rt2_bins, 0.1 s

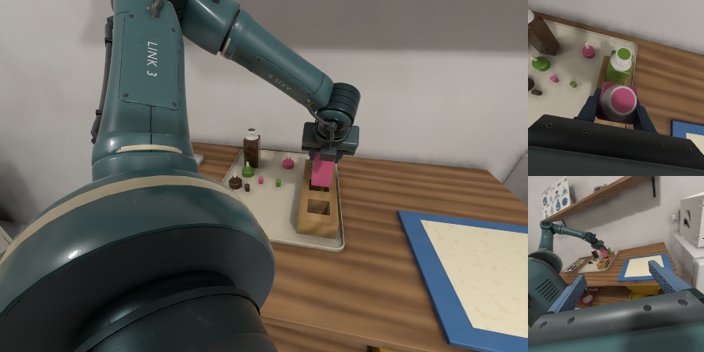R 337 -280 289, 36 93 -7, 93 -37 -8, 110. L 452 460 140, 40 47 -79, 76 -65 0, 48. Base. Head 61 34. Camera 72 78 427, 40 73 -56, 88 -48 0

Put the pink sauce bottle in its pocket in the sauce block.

0 128 128 128 128 128 128 0 128 128 128 128 128 128 150 128 128 128 128 128
